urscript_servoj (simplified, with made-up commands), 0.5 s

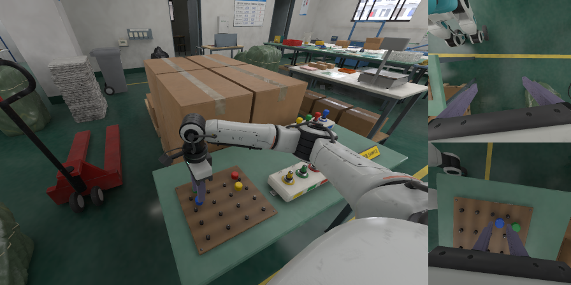R joints 67 44 -70 101 -105 97 -27, 463 -212 52, 0 0 -100, 99 -16 0, 38. L joints 141 60 -124 101 -65 97 -144, 417 342 281, 0 0 -100, 0 100 0, 128. Torso joints 351. Base. Camera 142 -50 527, 66 -46 -59, -58 -82 0
right: servoj([1.1681, 0.7616, -1.2184, 1.7645, -1.8404, 1.6887, -0.4706])
right: rq_move(180)
left: servoj([2.4579, 1.0429, -2.1571, 1.7680, -1.1294, 1.6983, -2.5157])
left: rq_move(0)
set_torso([0.351])
set_base([0.000, 0.000, 0.0000])

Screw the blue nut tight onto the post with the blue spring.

right: servoj([1.1324, 0.7594, -1.2357, 1.7517, -1.8739, 1.6449, -0.4812])
set_base([0.000, 0.000, 0.0003])
